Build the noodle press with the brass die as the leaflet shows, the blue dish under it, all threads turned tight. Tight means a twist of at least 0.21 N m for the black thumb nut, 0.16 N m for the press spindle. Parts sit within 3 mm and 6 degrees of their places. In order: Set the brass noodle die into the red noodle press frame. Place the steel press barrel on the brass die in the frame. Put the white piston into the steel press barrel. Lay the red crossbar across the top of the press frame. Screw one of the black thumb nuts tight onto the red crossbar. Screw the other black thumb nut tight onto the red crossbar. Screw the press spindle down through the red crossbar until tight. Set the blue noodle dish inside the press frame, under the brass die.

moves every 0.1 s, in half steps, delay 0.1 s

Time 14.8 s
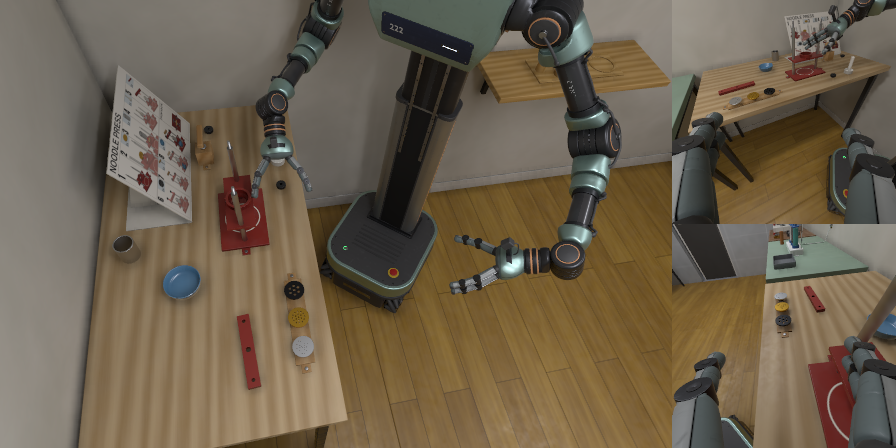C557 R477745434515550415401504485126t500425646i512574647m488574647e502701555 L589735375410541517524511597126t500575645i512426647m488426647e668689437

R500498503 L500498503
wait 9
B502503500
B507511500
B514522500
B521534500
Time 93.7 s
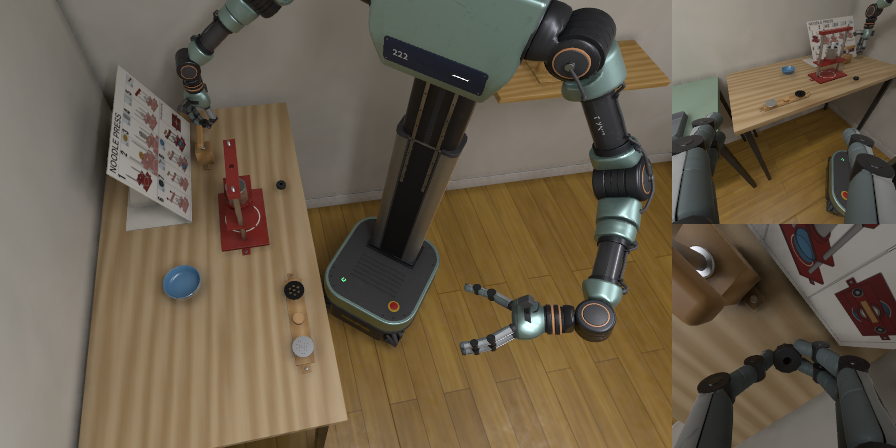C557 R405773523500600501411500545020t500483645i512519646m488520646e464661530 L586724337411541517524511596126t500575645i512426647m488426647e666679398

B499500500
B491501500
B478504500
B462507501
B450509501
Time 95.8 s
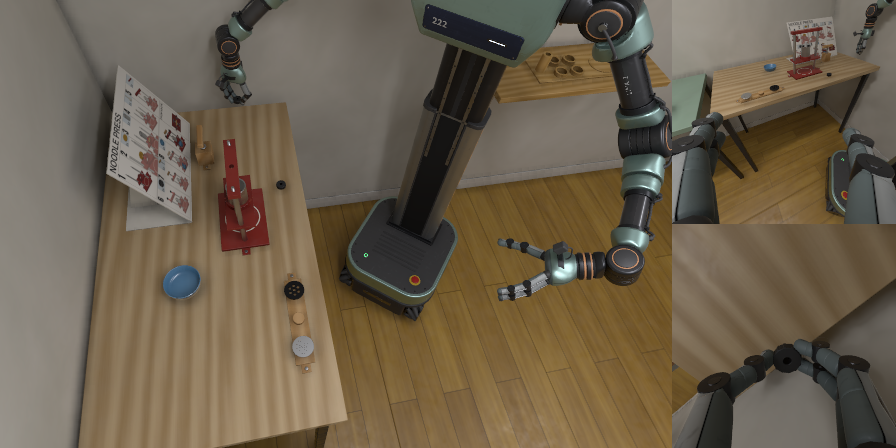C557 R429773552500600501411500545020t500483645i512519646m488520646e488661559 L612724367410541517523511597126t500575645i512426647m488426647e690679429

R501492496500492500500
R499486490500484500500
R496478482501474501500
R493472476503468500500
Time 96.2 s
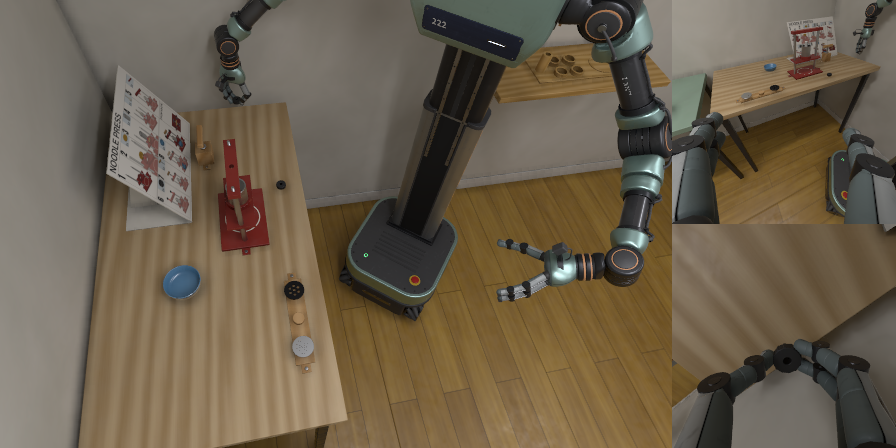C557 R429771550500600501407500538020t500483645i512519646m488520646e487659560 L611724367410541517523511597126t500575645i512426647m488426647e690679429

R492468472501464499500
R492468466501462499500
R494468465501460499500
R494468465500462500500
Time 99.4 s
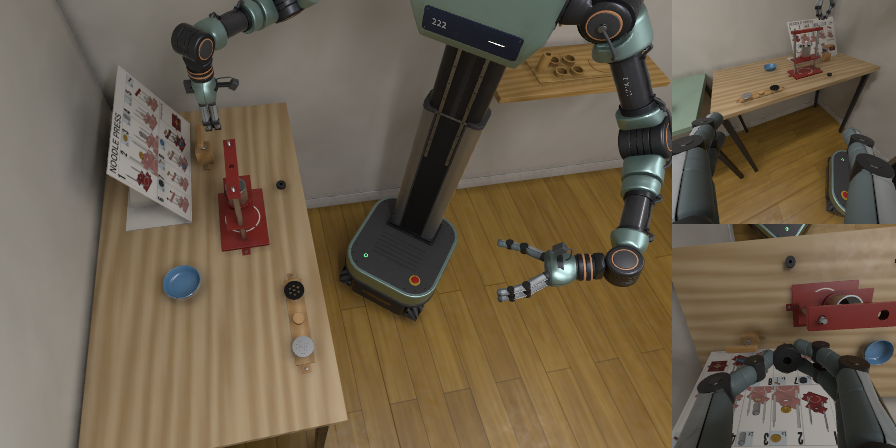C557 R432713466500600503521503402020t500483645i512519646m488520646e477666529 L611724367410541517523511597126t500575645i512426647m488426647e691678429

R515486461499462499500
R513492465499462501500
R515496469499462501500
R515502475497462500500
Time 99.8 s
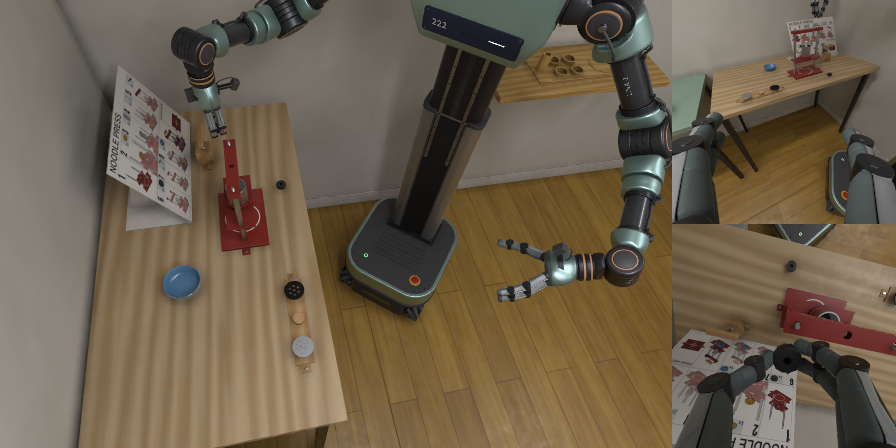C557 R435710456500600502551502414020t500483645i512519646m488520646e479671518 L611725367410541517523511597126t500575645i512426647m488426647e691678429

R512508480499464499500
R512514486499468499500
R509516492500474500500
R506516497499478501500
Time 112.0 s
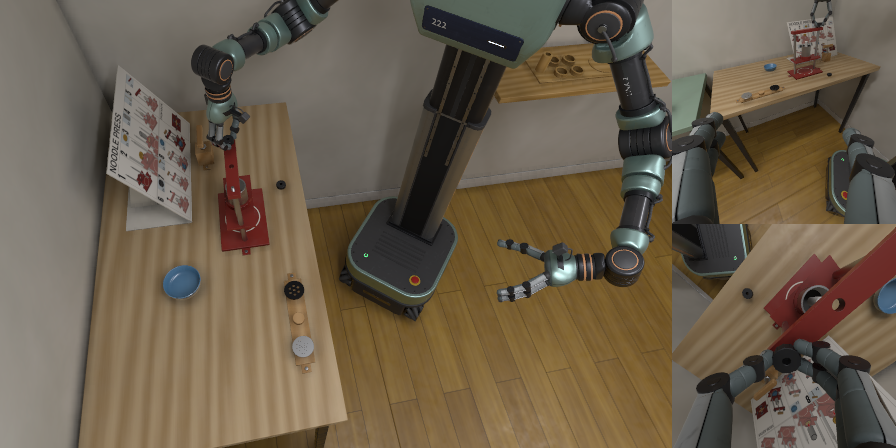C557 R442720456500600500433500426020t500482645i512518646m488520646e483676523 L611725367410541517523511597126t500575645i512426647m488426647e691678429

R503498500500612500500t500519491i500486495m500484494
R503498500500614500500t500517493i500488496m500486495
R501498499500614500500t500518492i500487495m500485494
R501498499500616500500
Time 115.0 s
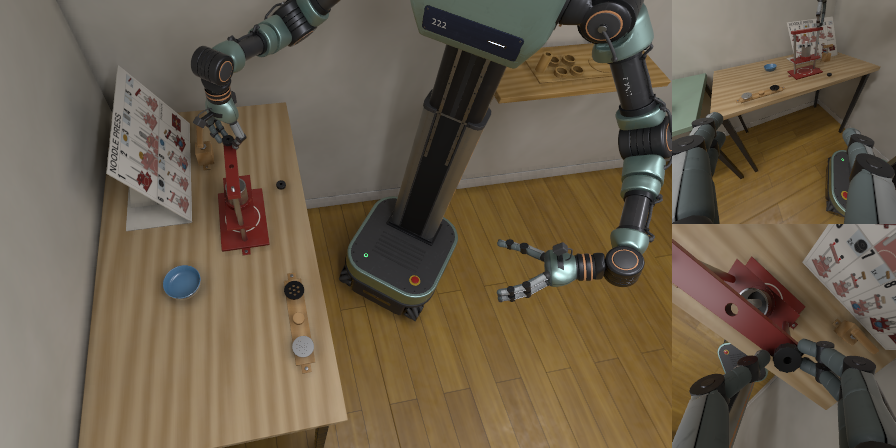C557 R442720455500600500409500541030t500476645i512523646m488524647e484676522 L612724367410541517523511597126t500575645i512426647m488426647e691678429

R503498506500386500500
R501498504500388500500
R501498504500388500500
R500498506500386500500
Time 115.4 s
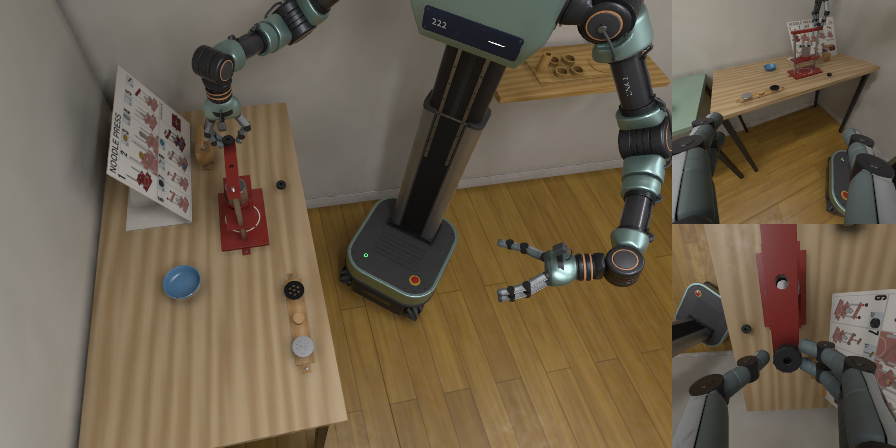C557 R443720456500600500404500472031t500475645i512524646m488524647e484676523 L612724367410541517523511597126t500575645i512426647m488426647e691678429

R500498506500390500500
R500498506500388500500
R500498506500388500500
R499498504500390500500
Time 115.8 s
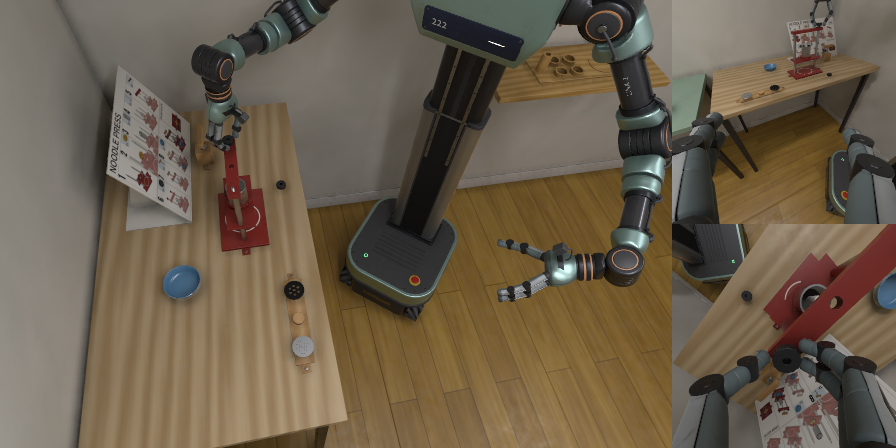C557 R442720456500600500454500411031t500475645i512524646m488524647e483675523 L612725367410541517523511597126t500575645i512426647m488426647e691678429

R497498503500388500500
R497498503500388500500
R499498501500388500500
R499498501500388500500
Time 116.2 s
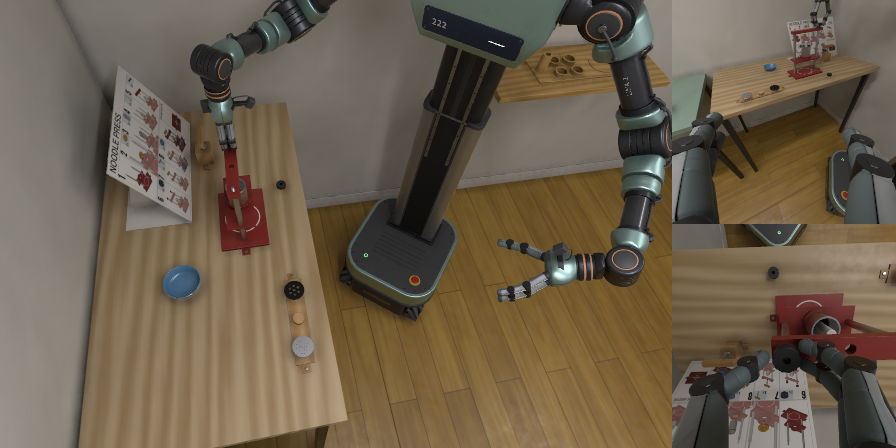C557 R442720457500600500540500408031t500475645i512524646m488524647e483675523 L612725367410541517523511597126t500575645i512426647m488426647e691678429

R499498501500386500500
R499498501500388500500
R500498500500390500500
R499498499500390500500
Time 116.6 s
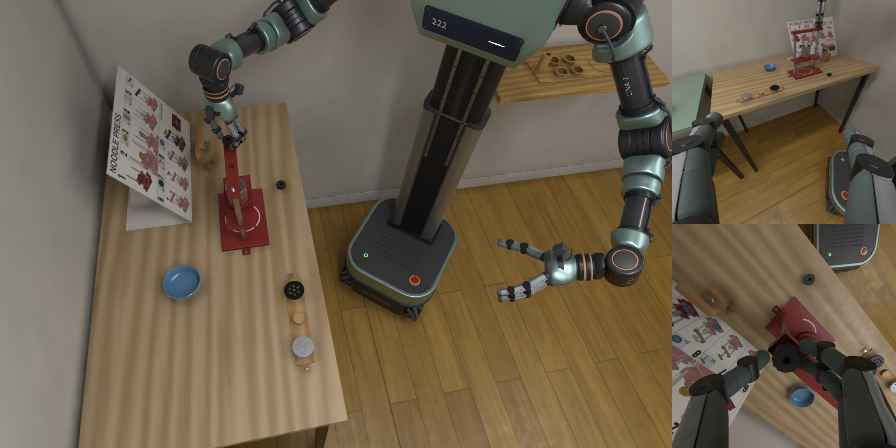C557 R441720456500600500590500457031t500475645i512524646m488524647e483675523 L612724367410541517523511597126t500575645i512426647m488426647e691678429

R499498499500388500500
R501498499499388501500
R501498499499392501500
R503498500500404500500
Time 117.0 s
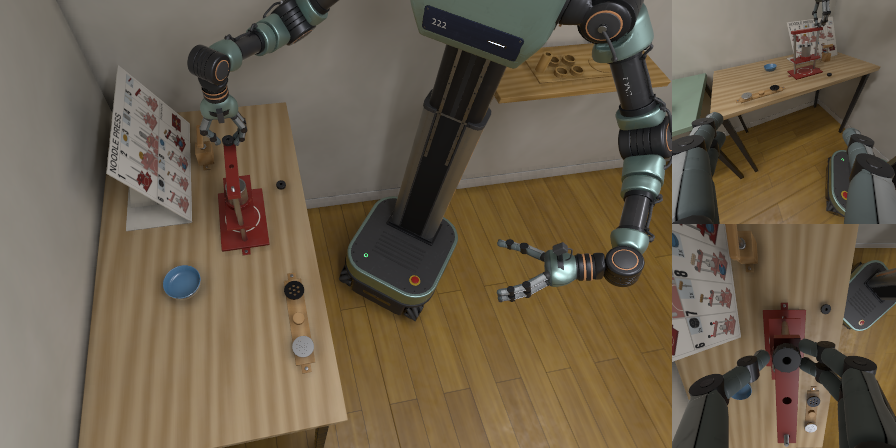C557 R441720456500600500591500542031t500475645i512524646m488524647e483675522 L611725367410541517523511597126t500575645i512426647m488426647e691678429

R503498500500424500500
R503498500500456500500
hold
hold
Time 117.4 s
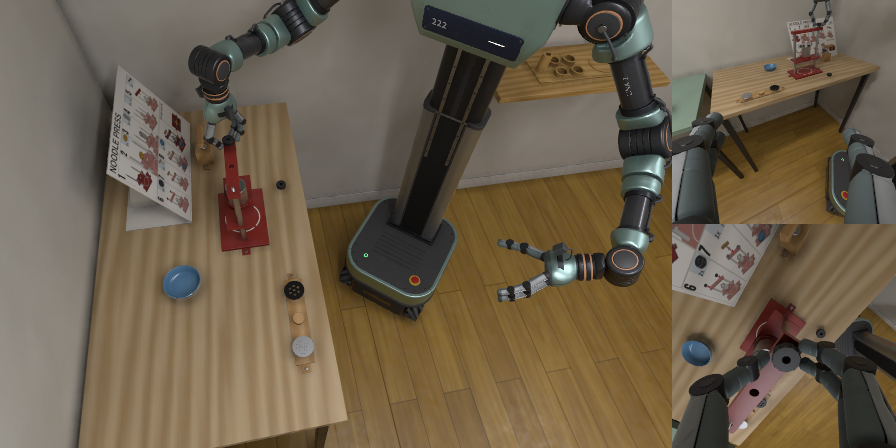C557 R441720455500600500563500578031t500475645i512524646m488524647e483676521 L612725367410541517523511597126t500575645i512426647m488426647e691678429

hold
Rt500504500i500495500m500495500
R500498503500502500500
R500498503500508500500t500504500m500495500
R500498503499518501500t500504500i500495500m500499500
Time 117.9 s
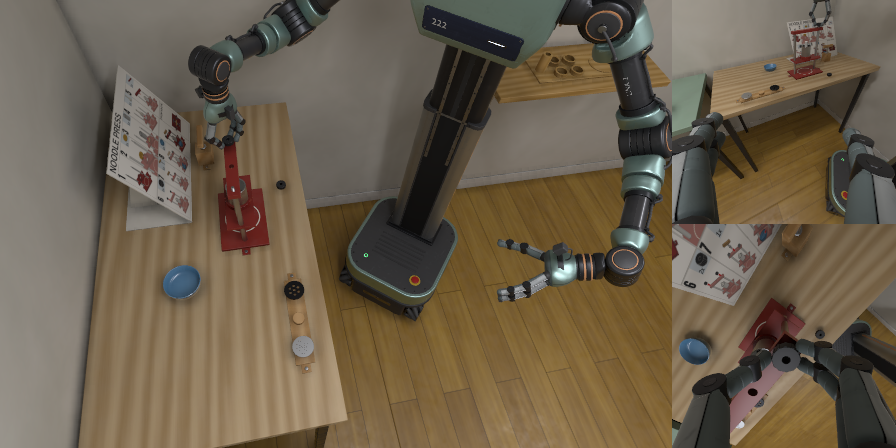C557 R441720455500600501563499577025t500479645i512521647m488521647e483676521 L612724367410541517523511597126t500575645i512426647m488426647e691678429

R500498503499552501500t500501500i500499500m500498499
R500498503500590500500t500509497i500492498m500490497
R501498504500610500500t500518492i500486494m500483494
R501498504500612500500t500521490i500483493m500481493
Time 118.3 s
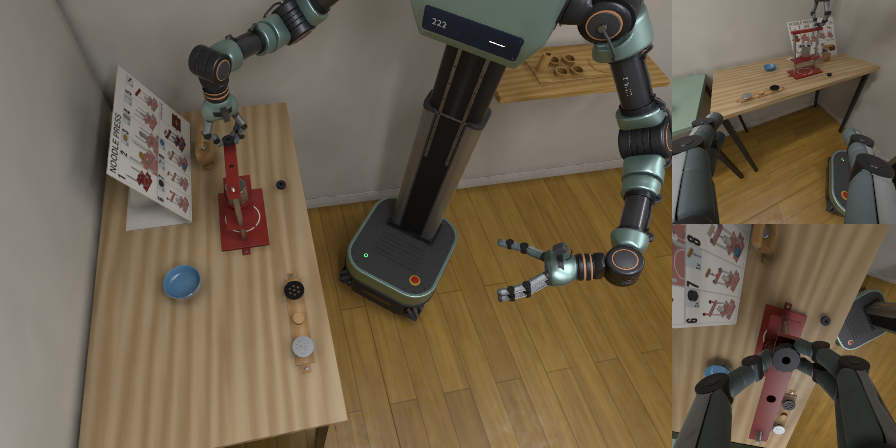C557 R441720456500600500591500542021t500481645i512519647m488520647e483675522 L612724367410541517523511597126t500575645i512426647m488426647e691678429

R501498504500614500500t500522490i500483493m500480493
R501498504500614500500
R503498506500612500500t500522490i500483493
R503498506500614500500i500482493m500480492
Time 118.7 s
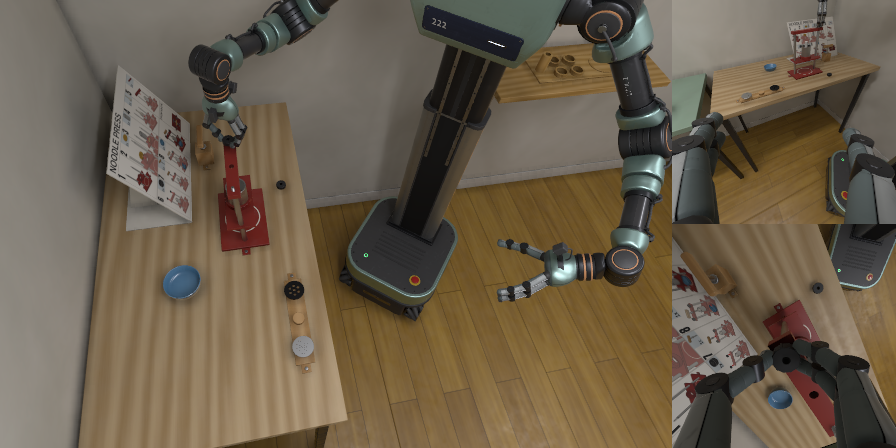C557 R441720456500600500589500454019t500482644i512518646m488519647e483675523 L612724367410541517523511597126t500575645i512426647m488426647e691678429

R504498504500612500500t500523489
R504498504501616501500m500479492
R504498504501612501500t500524489i500481493
R506498503500612500500
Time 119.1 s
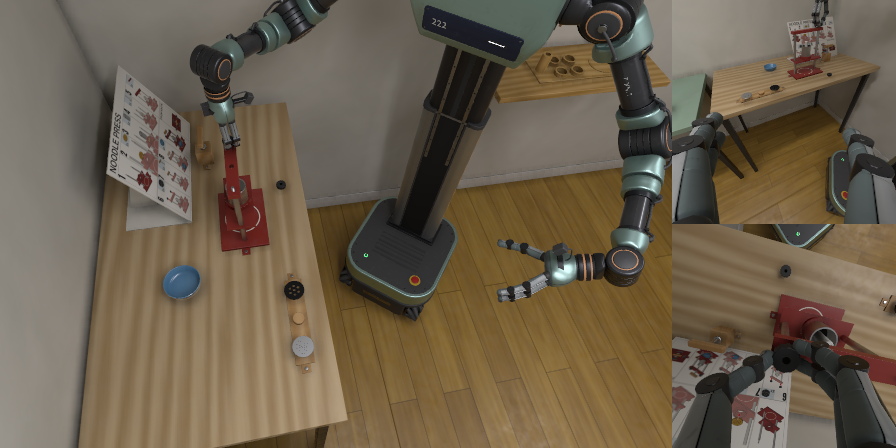C557 R442720456500600500528500404019t500482644i512517646m488519646e483675523 L612725367410541517523511597126t500575645i512426647m488426647e691678429

R504498501500614500500
R504498501500614500500
R504498501500614500500
R504498501500614500500
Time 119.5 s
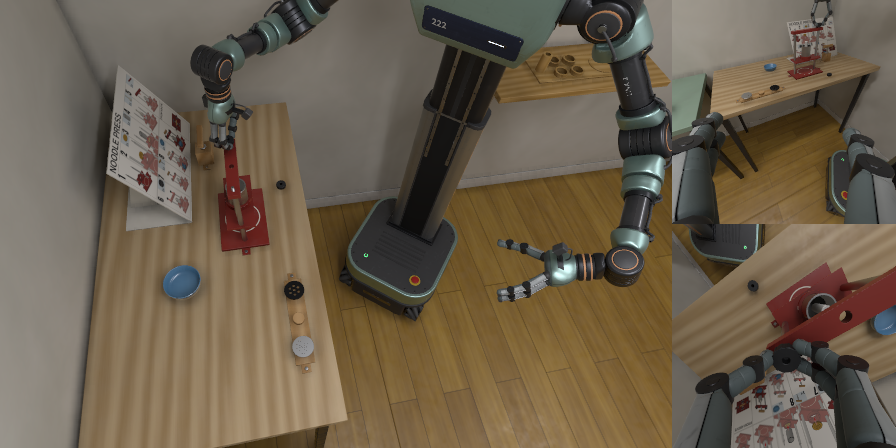C557 R442720456500600500450500414019t500482644i512518646m488519647e483675523 L611725367410541517523511597126t500575645i512426647m488426647e691678429

R504498501500614500500
R503498500500616500500
R503498500500616500500
R503498500500614500500
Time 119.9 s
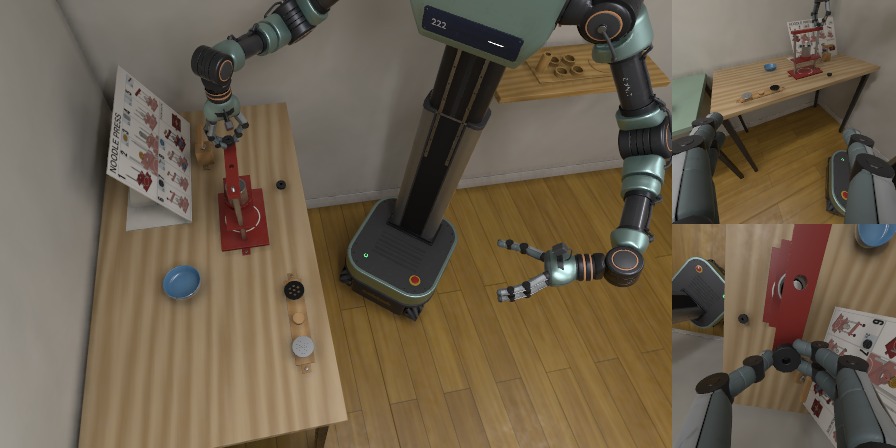C557 R442720456500600500403500477019t500482644i512518646m488519647e484676523 L611725367410541517523511597126t500575645i512426647m488426647e691678429

R501498499500612500500
R501498499500614500500
R501498499500614500500
R500498500500616500500
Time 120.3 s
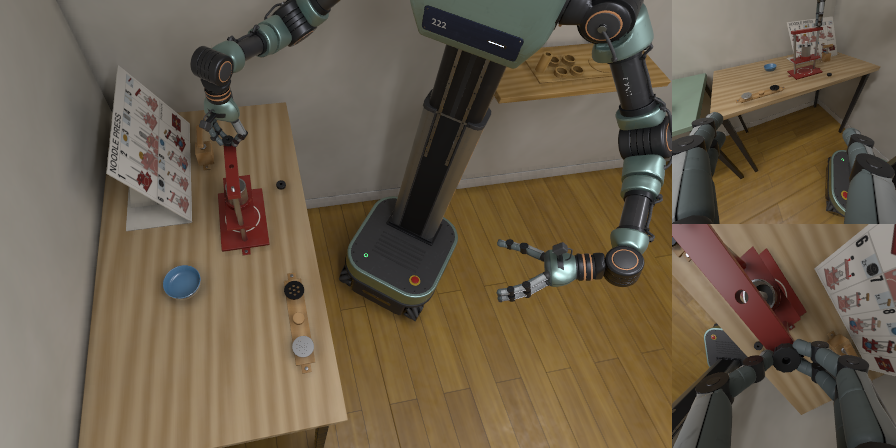C557 R442720455500600501416499555019t500482644i512518646m488519647e484676521 L611724367410541517523511597126t500575645i512426647m488426647e691678429

R500498500500612500500
R500498500499614501500
R499498501499612501500
R499498501497610500500
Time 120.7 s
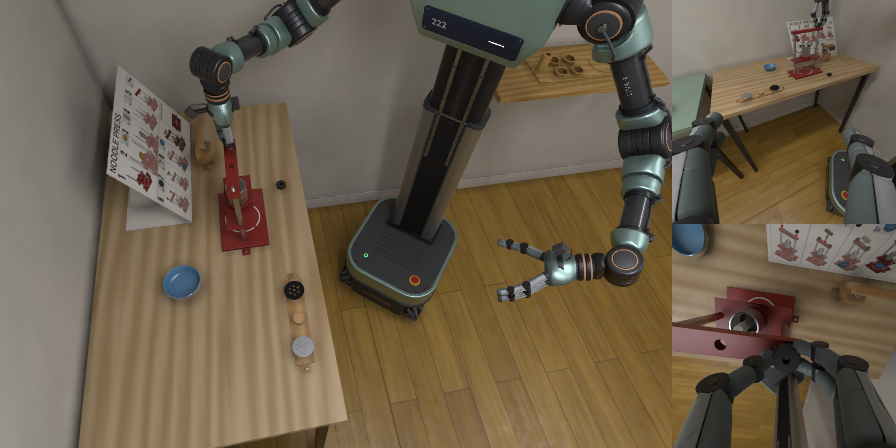C557 R442720455500600501471499596019t500482644i512518646m488519647e484676521 L611724367410541517523511597126t500575645i512426647m488426647e691678429

R500498503499594499500
R500498503500570500500
R501498501500538500500
hold
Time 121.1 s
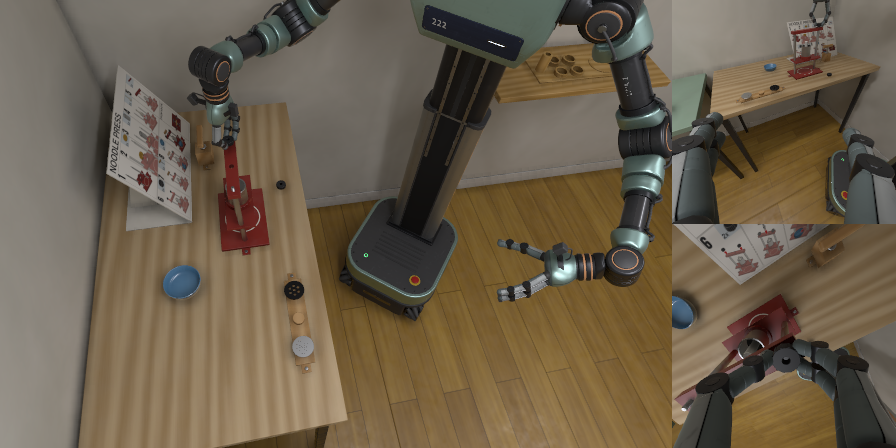C557 R441721455500600500531499595019t500482644i512518646m488519647e483676521 L611724367410541517523511597126t500575645i512426647m488426647e691678429

hold
Rt500518492i500485494m500483494
R501498501500498500500t500506498i500495499m500494499
R503498500500490500500t500499500i500501500m500501500
R503498500500476500500t500498500i500502500m500502500
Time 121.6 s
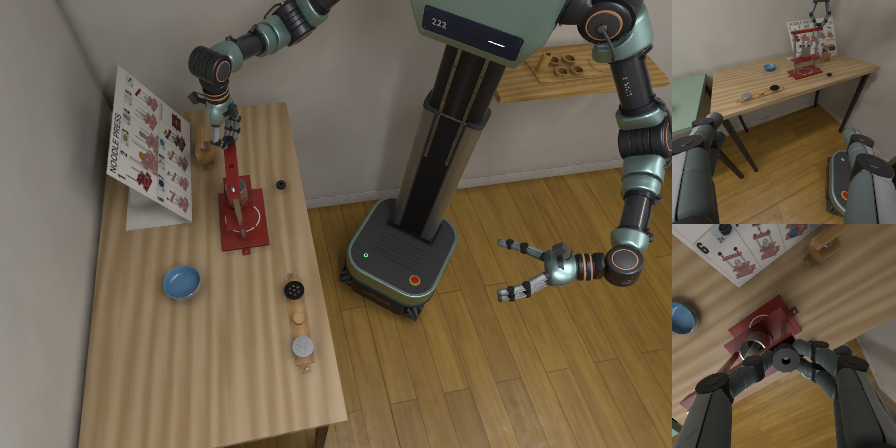C557 R441720455500600500531499595021t500481645i512518647m488520647e483676521 L611724367410541517523511597126t500575645i512426647m488426647e691678429

R503498500499442501500t500497500i500503500m500503500
R503498500499408501500t500497500i500502500m500503500
R503498500500392500500
R504498501500388500500t500499500
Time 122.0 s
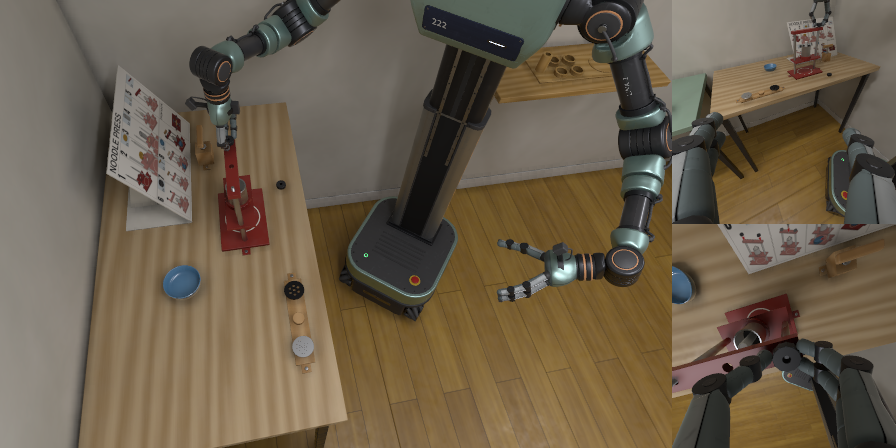C557 R442720455500600500494500600027t500478645i512522647m488523647e484676521 L612725367410541517523511597126t500575645i512426647m488426647e691678429

R504498504500388500500
R504498504500388500500i500500499
R504498504500388500500i500501500
R504498504500386500500t500499500
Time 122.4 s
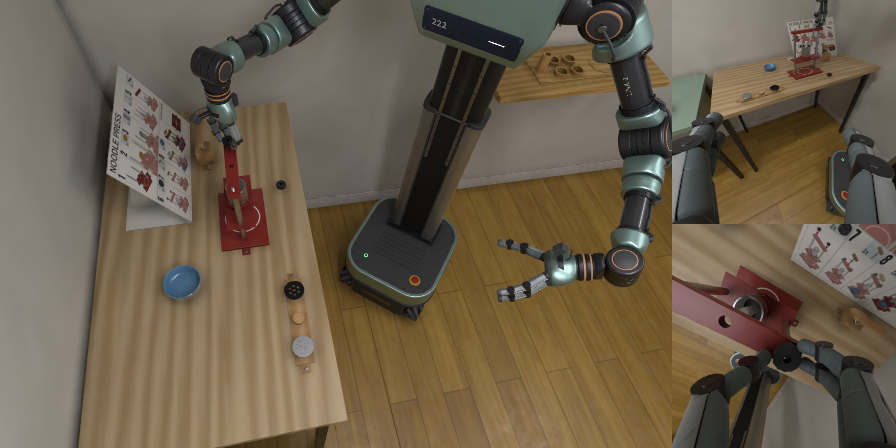C557 R442720455500600500418500558029t500477645i512523646m488524647e484676522 L611724367410541517523511597126t500575645i512426647m488426647e691678429

R501498504500388500500i500501500
R501498504500386500500
R503498506500388500500
R503498506500388500500t500499501
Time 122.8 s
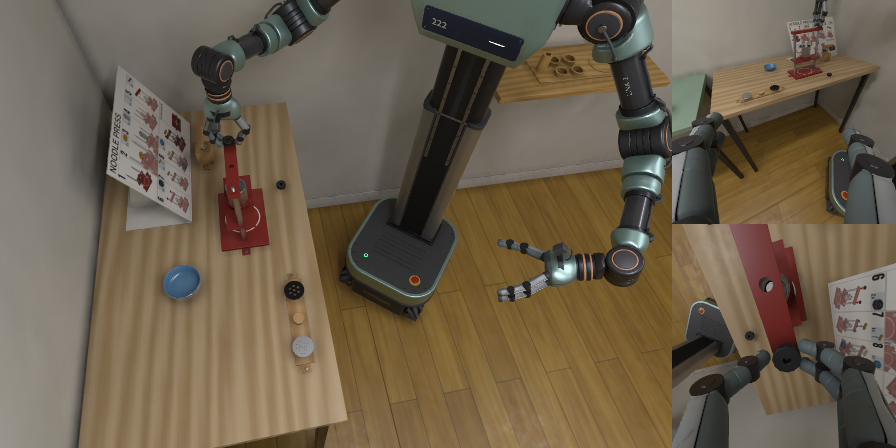C557 R442720455500600500400500492030t500476645i512523647m488524647e484676522 L612724367410541517523511597126t500575645i512426647m488426647e691678429

R500498506500388500500
R500498506500388500500t500499500
R500498506500388500500
R499498504500386500500
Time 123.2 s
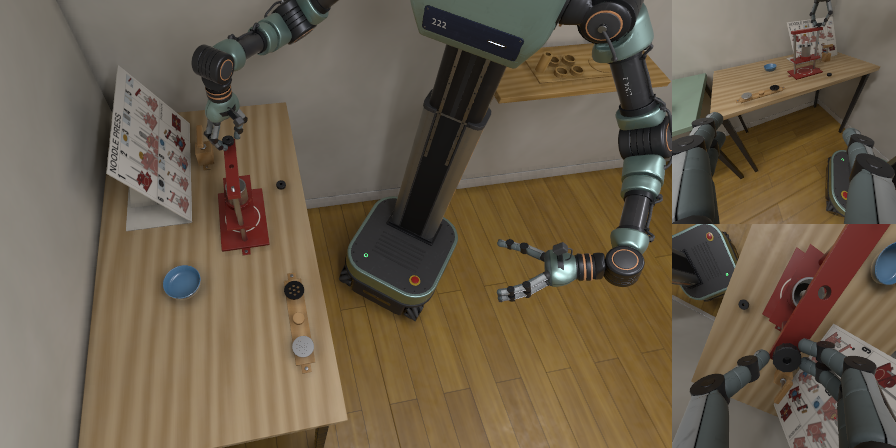C557 R443720456500600500444500417031t500475646i512524647m488524647e483675524 L612724367410541517523511597126t500575645i512426647m488426647e691678429

R499498504500386500500
R497498503500386500500
R497498503500386500500
R499498501500390500500
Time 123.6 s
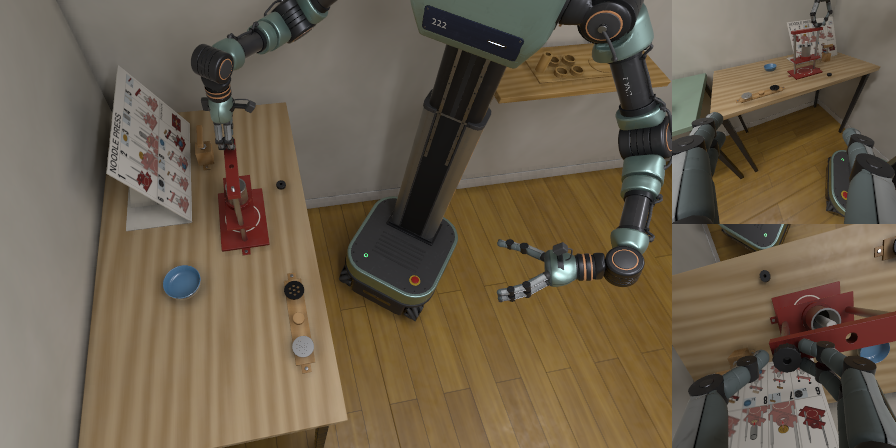C557 R442720457500600500521500402032t500475645i512524647m488524647e483675524 L612724367410541517523511597126t500575645i512426647m488426647e691678429

R499498501500386500500
R499498501500388500500
R499498501500388500500
R500498500500388500500
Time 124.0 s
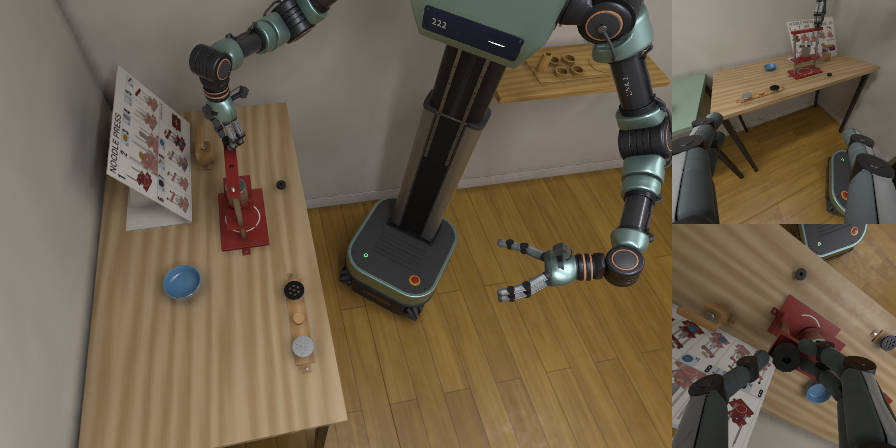C557 R441720456500600500579500439032t500475645i512524647m488524647e483675523 L612724367410541517523511597126t500575645i512426647m488426647e691678429

R500498500500390500500
R499498499500388500500
R500498497500388500500
R501498499499388501500
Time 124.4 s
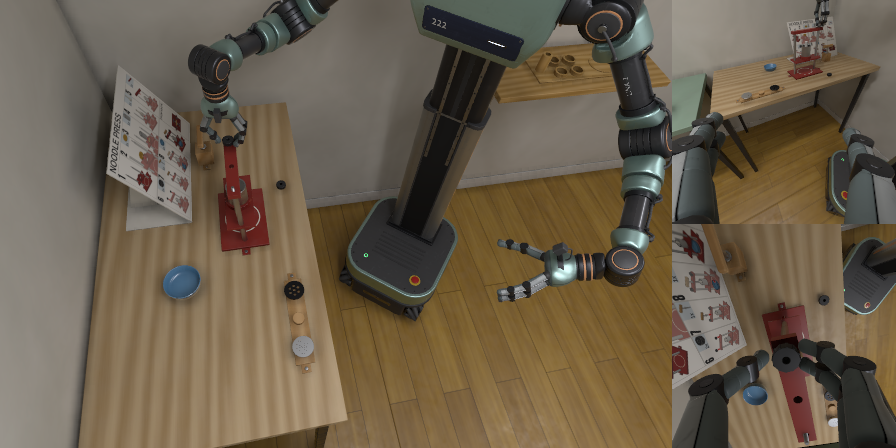C557 R441720456501600500597499524032t500475645i512524647m488524647e483675522 L612724367410541517523511597126t500575645i512426647m488426647e691678429

R503498500499404501500
R503498500500424500500
R501498501500458500500
R501498501500484500500
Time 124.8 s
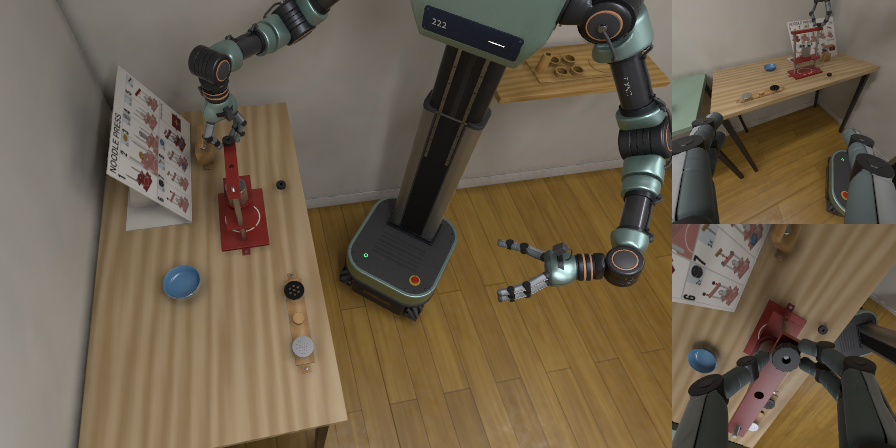C557 R441720455500600500565500576032t500475645i512524647m488524647e483676521 L612724367410541517523511597126t500575645i512426647m488426647e691678429

hold
hold
Rt500504500i500496500m500495499
R501498501500502500500i500495500m500494499
R501498501500508500500t500504500i500495500m500494500
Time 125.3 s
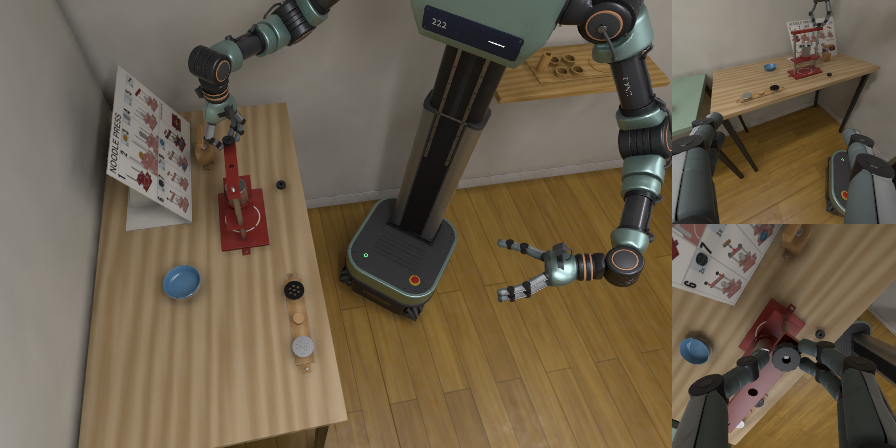C557 R441720455500600500563500578028t500477645i512522647m488522647e483676521 L612724367410541517523511597126t500575645i512426647m488426647e691678429

R500498503500518500500t500504500i500495500m500501500
R500498503499554501500t500504500i500501500m500501500
R500498503499590501500t500504499i500496499m500495499
R501498504500608500500t500512495i500489496m500486496
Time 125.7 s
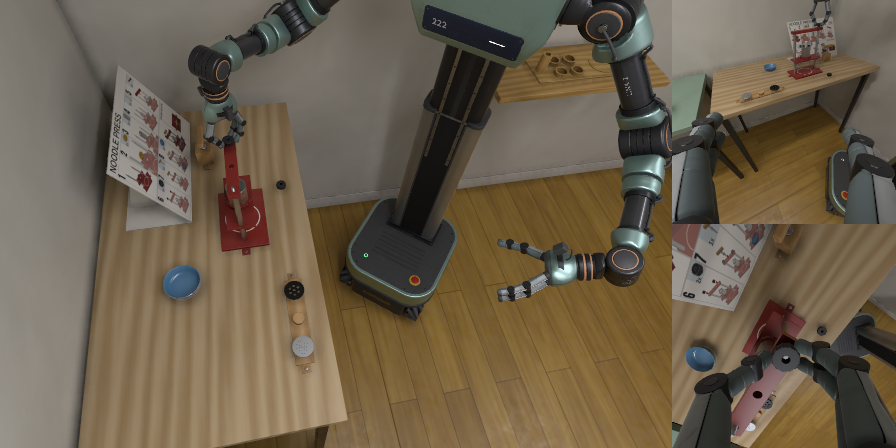C557 R441720455500600500581500559024t500480646i512520647m488522647e483675522 L612724367410541517523511597126t500575645i512426647m488426647e691678429

R501498507500614500500t500517492i500484494m500482494
R501498507500612500500
R503498506500616500500t500518493i500485495m500483494
R503498506500616500500
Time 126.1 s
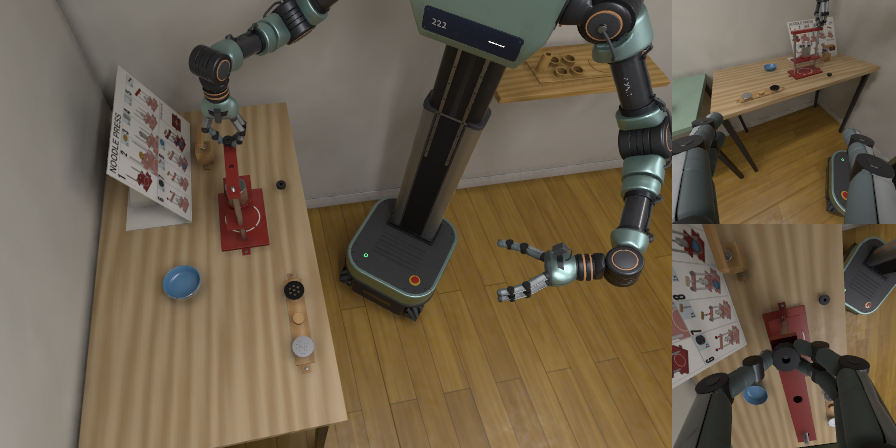C557 R441720456500600500598500483020t500481645i512518646m488519647e483675523 L611725367410541517523511597126t500575645i512426647m488426647e691678429

R503496506500614500500t500519492i500484495m500483494
R504498504500616500500i500484494
R504498504500612500500t500521491i500483494m500481493
R504498504500612500500t500522489i500482492m500480492
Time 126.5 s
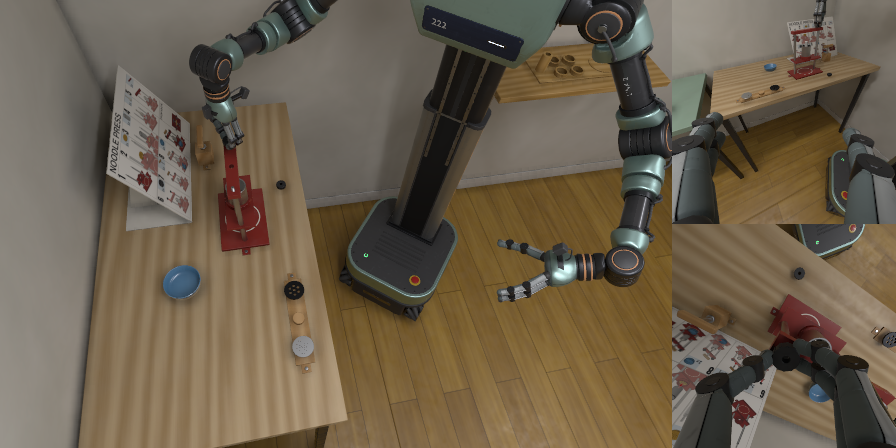C557 R441720456500600500563500422020t500481645i512518647m488519647e483675523 L611725367410541517523511597126t500575645i512426647m488426647e691678429

R506498503500614500500t500523489
R506498503500614500500t500524488i500480491m500478491
R506496503500614500500i500480492
R506496500500614500500
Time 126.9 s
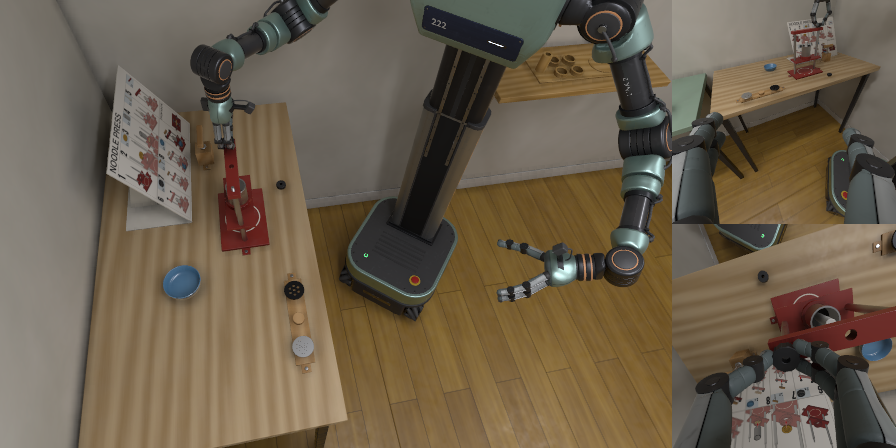C557 R442720456500600500478500402019t500482645i512518646m488519647e483675524 L611725367410541517523511597126t500575645i512426647m488426647e691678429

R506498500500614500500
R506496500500614500500
R504496499500616500500
R504498499500614500500
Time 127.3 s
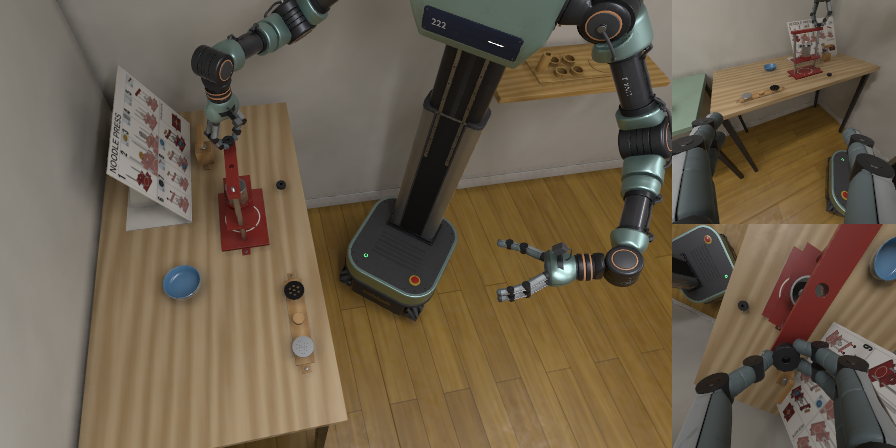C557 R442720456500600500414500449019t500482644i512518646m488519647e484676523 L611724367411541517523511597126t500575645i512426647m488426647e691678429

R504498499500614500500
R501496499500614500500
R501496499499614499500
R501496499499616499500
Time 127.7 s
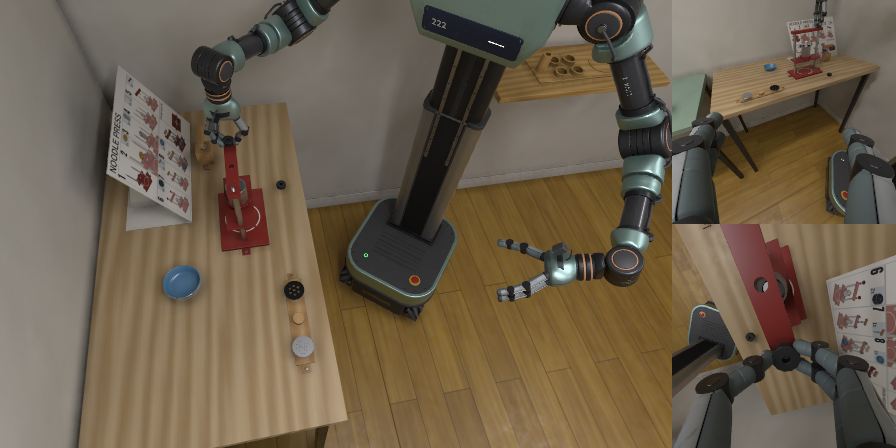C557 R442720455500600501404500527019t500482645i512518646m488519647e484676522 L611724367411541517523511597126t500575645i512426647m488426647e691678429

R501498499500616500500
R500498500500612500500
R500496500499612501500
R499496501499614501500
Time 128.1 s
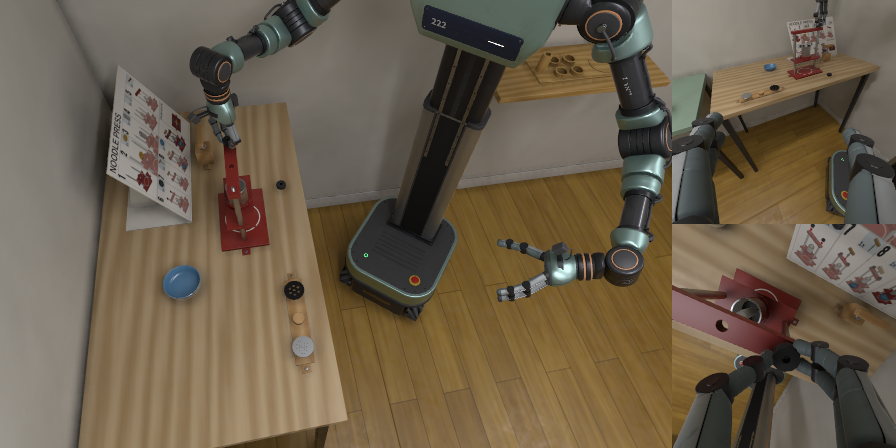C557 R442721455500600500444500583019t500482644i512518646m488519647e484676521 L611724367410541517523511597126t500575645i512426647m488426647e691678429

R499498501500610500500
R499498501500590500500
R499496501500570500500
R500496500500540500500
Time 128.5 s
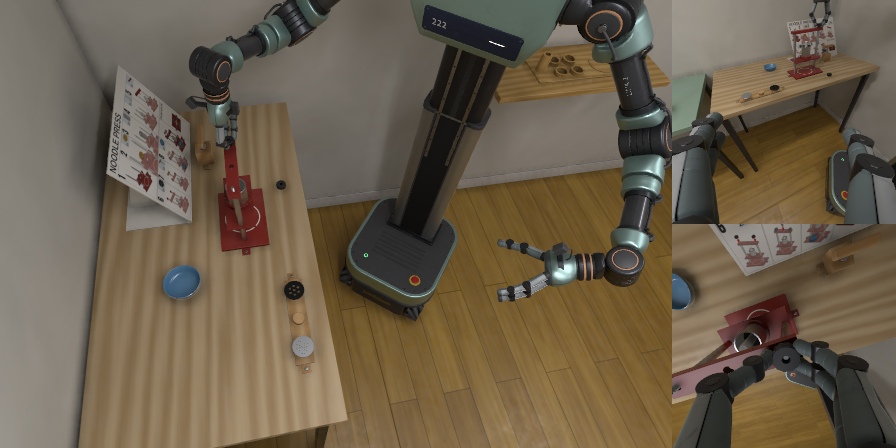C557 R441721455500600500522500598019t500482644i512518646m488519647e484676521 L612724367410541517523511597126t500575645i512426647m488426647e691678429

hold
R501496501
hold
Rt500518492i500485494m500483494
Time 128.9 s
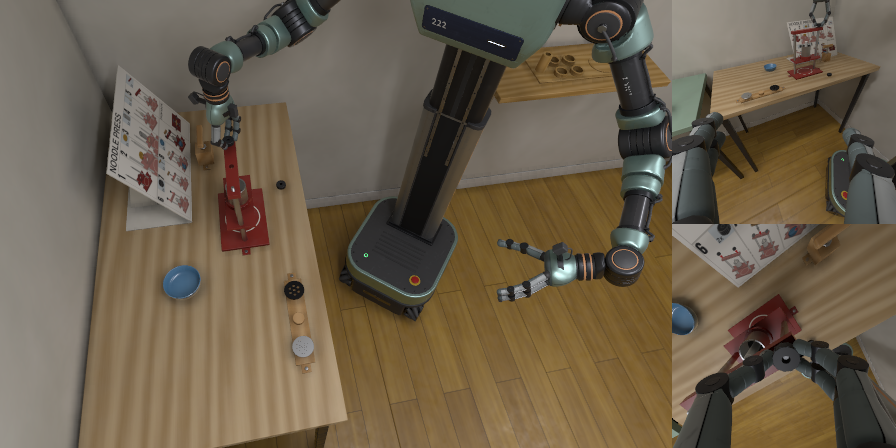C557 R441721455500600501533499594019t500482644i512518646m488519647e484676521 L611724367410541517523511597126t500575645i512426647m488426647e691678429

Rt500506498i500495498m500494498
R501496501499498501500t500499500i500501500m500501500
R501498501499490501500t500498500i500502500m500502500
R501498501500474500500t500497500i500503500m500503500
R503498500500442500500t500497500m500503500
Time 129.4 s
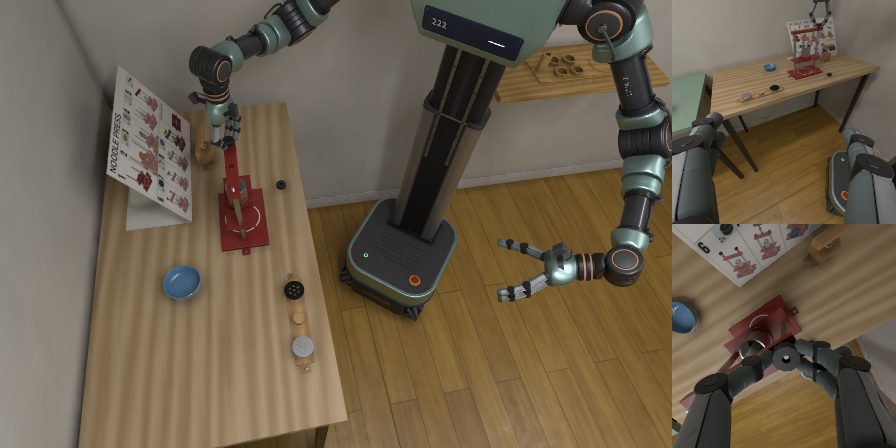C557 R441720455500600500528500596024t500479645i512521647m488521647e484676521 L611724367410541517523511597126t500575645i512426647m488426647e691678429

R503498500500410500500i500502500
R504498501500390500500t500499500
R504498501500388500500
R506498503500388500500t500499500i500501500
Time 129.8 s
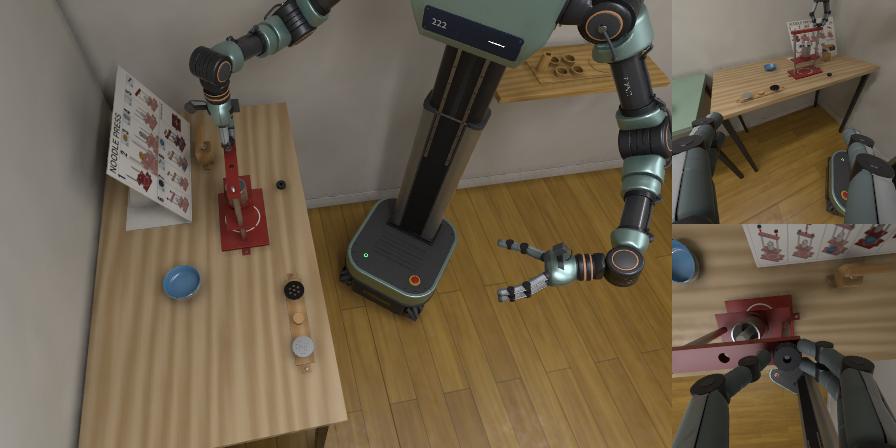C557 R442720455500600500465500594029t500477645i512523647m488524647e484676521 L611725367410541517523511597126t500575645i512426647m488426647e691678429

R504498504500390500500
R504498504500388500500
R504498504500388500500
R503498506500386500500t500499501
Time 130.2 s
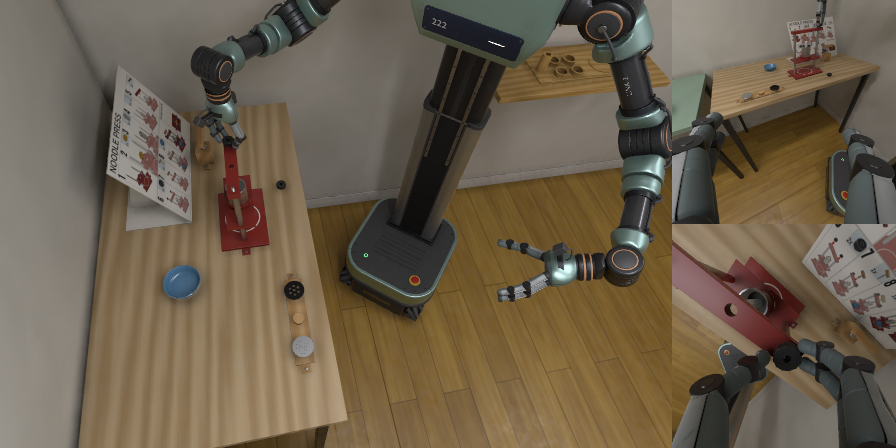C557 R442720455500600500409500541030t500476645i512524647m488524647e484676522 L612724367410541517523511597126t500575645i512426647m488426647e691678429

R501498504500386500500
R501498504500388500500
R501498504500388500500
R501498507500388500500
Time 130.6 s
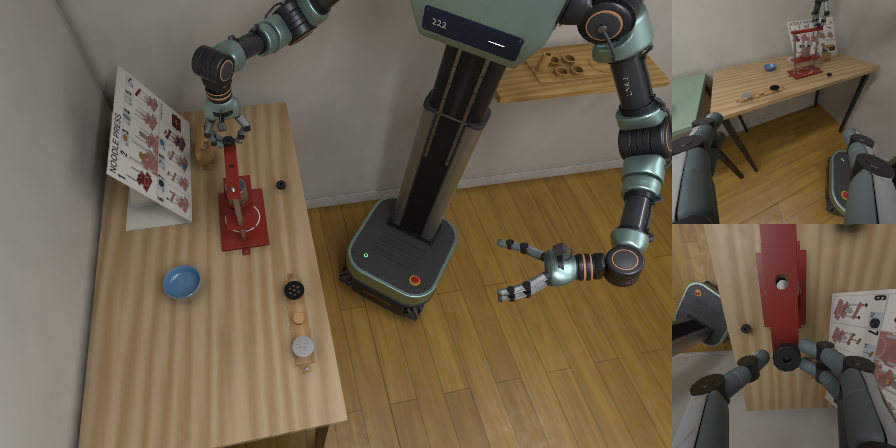C557 R443720456500600500407500463031t500475646i512524647m488524647e484676523 L612725367410541517523511597126t500575645i512426647m488426647e691678429

R500498506501386499500
R500498506501390499500
R499498504500388500500
R499498504500388500500
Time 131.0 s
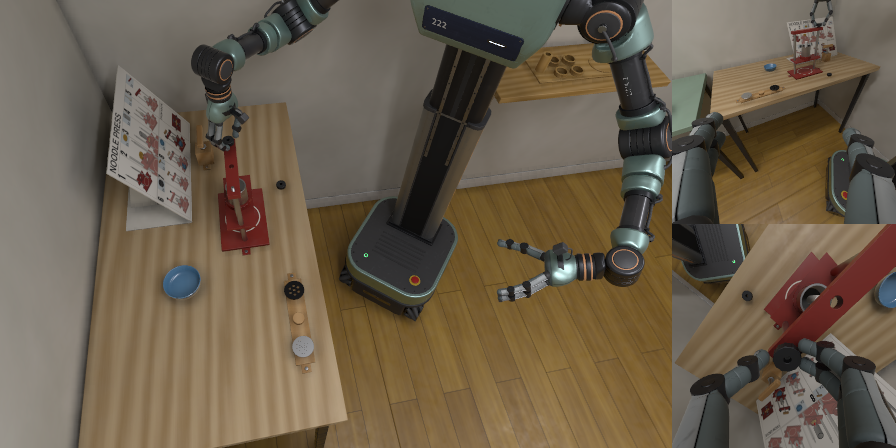C557 R442720456500600500462500408031t500475646i512524647m488524647e483675523 L612724367410541517523511597126t500575645i512426647m488426647e691678429

R497498503500386500500
R497498503500388500500
R497498503500388500500
R499498501500388500500
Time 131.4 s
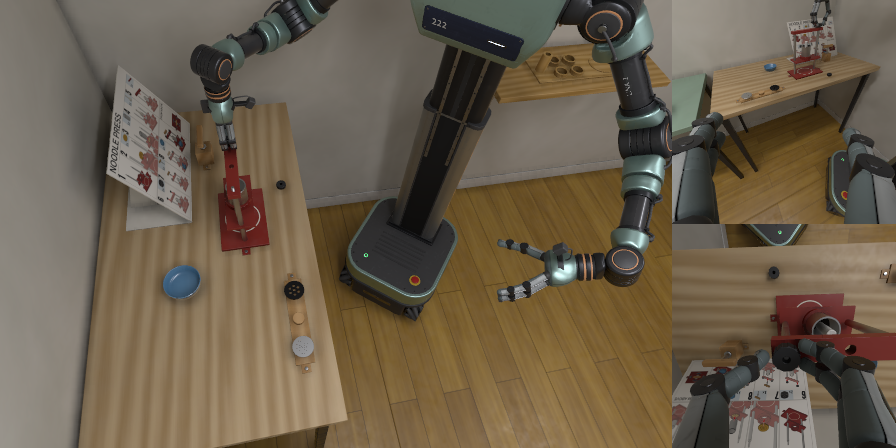C557 R442720457500600500540500408031t500475646i512524647m488524647e483675523 L612724367410541517523511597126t500575645i512426647m488426647e691678429

R499498501500386500500
R500498500500390500500
R500498500500386500500
R500498500500386500500
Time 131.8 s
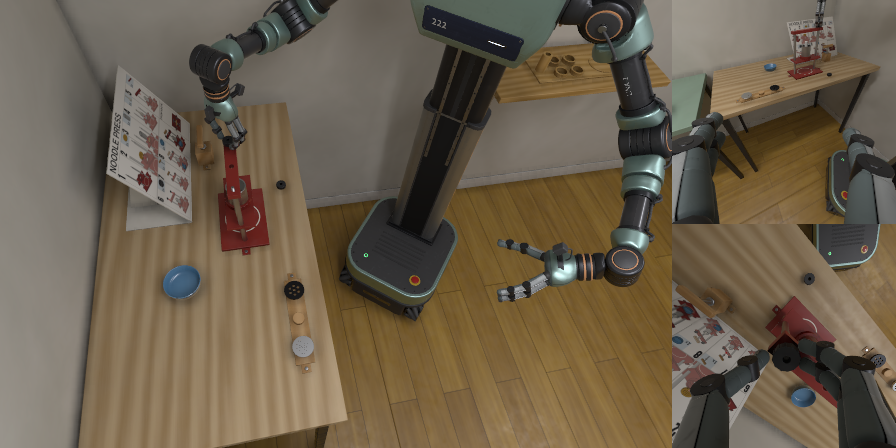C557 R441720456500600500594500465031t500475646i512524647m488524647e483675523 L612724367410541517523511597126t500575645i512426647m488426647e691678429

R499498499500388500500
R499498499500390500500
R501498499500394500500
R503498500500404500500
